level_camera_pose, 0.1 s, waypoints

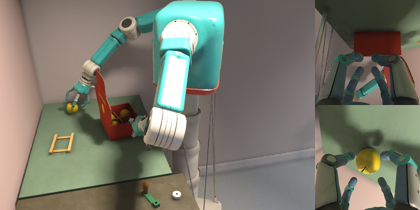R -444 670 1330, -49 87 -6, 6 -4 -100, 67, tips 0 -40 123, 40 0 123, 0 41 123, -40 0 123. L -86 628 1014, -30 52 80, -52 61 -60, 25, tips 0 20 123, 20 0 123, 0 -19 123, -20 0 123. Base. Camera 733, 0 46 89, 100 0 0
R389668583451587494506496400067t500500500i500500500m500500500r500500500 L478657503470552580448561440025t500500500i500500500m500500500r500500500 B500500500

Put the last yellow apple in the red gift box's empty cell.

R387672582451587494506496400068m500499500 L478657503470553579448561440026m500499500
